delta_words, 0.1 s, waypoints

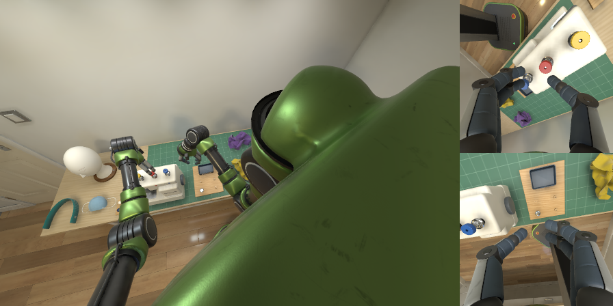R -207 737 399, 0 100 0, 99 0 12, 28, tips 0 -23 146, 12 22 147, -12 22 147. L -433 741 355, 19 97 -14, -77 24 59, 36, tips 0 27 146, 12 -26 146, -12 -26 146. Base. Camera 1832, 0 85 52, 100 0 0

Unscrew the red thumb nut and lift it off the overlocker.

R left 1 tipaway 0 open 1t500501499i500501500m500501500 L left 1 tipaway 0 close 1t500500500i500500500m500500500 B500499500
